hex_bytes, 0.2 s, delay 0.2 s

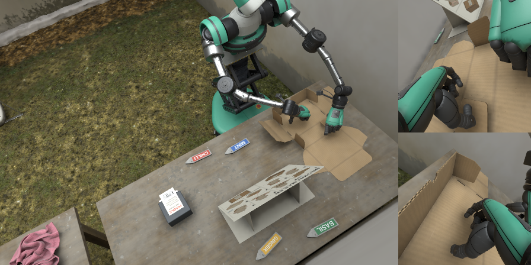R 388 1252 834, 1 100 -1, 89 0 45, 45, tips 17 6 125, 15 87 126, 7 43 75, -10 40 66, -21 39 60. L 520 1251 753, -1 100 -6, 38 6 92, 25, tips 17 -19 106, 16 -75 108, 6 -43 74, -10 -41 66, -21 -39 59. Base. Camera 2049, -11 84 53, 99 13 0

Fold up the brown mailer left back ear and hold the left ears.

8008008008008008006568037F08038007DB80A800800800800800800800800800800800800800800800BD9800800800800800800800800800800800800800800800800800800
